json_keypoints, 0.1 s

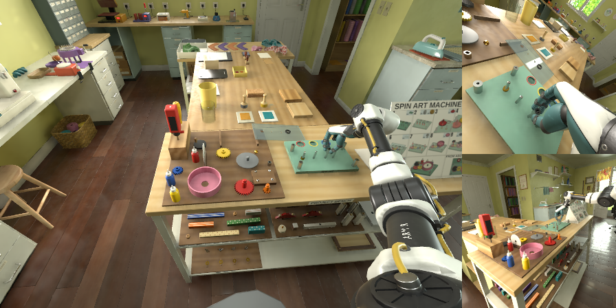R 481 -649 69, 0 7 -100, 100 -1 0, 6, tips 14 35 124, 24 56 126, 6 56 124, -10 43 56, -22 42 51. Base. Head -23 42. Camera 75 -39 617, 67 -28 -69, -39 -92 0
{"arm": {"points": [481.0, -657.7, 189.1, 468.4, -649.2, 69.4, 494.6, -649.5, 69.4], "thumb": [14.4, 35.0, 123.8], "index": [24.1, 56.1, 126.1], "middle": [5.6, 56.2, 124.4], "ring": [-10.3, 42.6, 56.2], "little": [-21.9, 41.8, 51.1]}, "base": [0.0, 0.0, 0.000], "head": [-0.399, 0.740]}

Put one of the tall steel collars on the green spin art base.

{"arm": {"points": [481.1, -657.8, 187.5, 471.7, -649.4, 67.7, 491.7, -649.6, 67.8], "thumb": [17.0, 45.5, 120.5], "index": [21.8, 46.9, 122.9], "middle": [6.0, 53.8, 123.5], "ring": [-10.5, 42.6, 56.0], "little": [-21.4, 41.8, 51.0]}}
